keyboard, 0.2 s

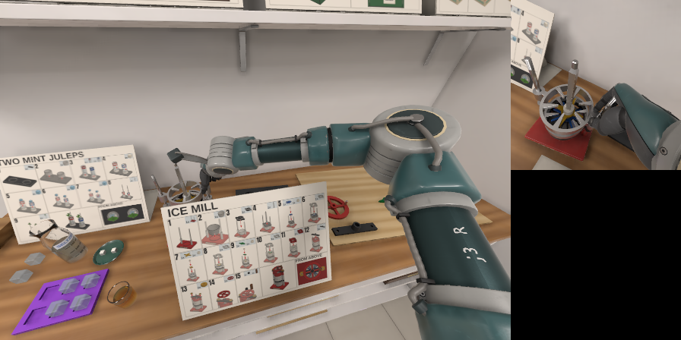R -169 386 408, -30 95 -6, -26 -2 97, 0, tips 16 37 124, 16 56 125, 6 45 63, -10 43 56, -22 41 51. Base. Head 3 37. Camera 571, 0 61 79, 100 0 0

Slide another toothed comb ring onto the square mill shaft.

> f14 w1
